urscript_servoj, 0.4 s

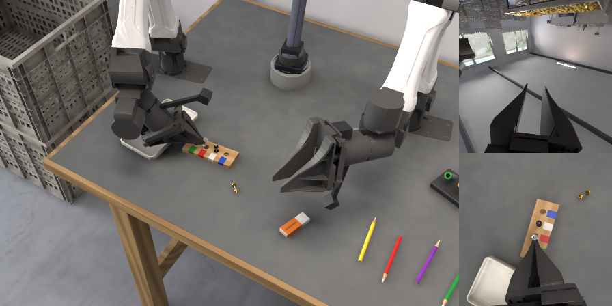R joints 14 12 121 49 62 82, 304 -116 34, -15 45 -88, 94 35 3, 1. L joints 10 5 143 -68 52 -6, 474 120 186, 65 -75 14, 72 66 21, 30. Camera 1032 262 902, -61 -26 -75, -36 93 -3
servoj([0.2450, 0.2154, 2.1169, 0.8465, 1.0762, 1.4385]) # right
rq_move(252) # right
servoj([0.1816, 0.0929, 2.4874, -1.1833, 0.8993, -0.1020]) # left
rq_move(153) # left

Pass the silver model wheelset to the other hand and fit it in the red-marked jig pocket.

servoj([0.2486, 0.2181, 2.1253, 0.8361, 1.0764, 1.4417]) # right
rq_move(255) # right
rq_move(154) # left
